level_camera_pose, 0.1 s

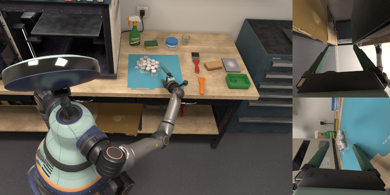R 147 921 1029, -28 24 93, 7 97 -23, 79. L -322 1320 883, 88 5 47, 5 -100 1, 80. Camera 1488, 3 74 67, 100 -5 0
R537730507472524593507597477079 L419830471588505547505400501080

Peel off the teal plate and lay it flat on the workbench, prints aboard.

R537732509472525593507597476080
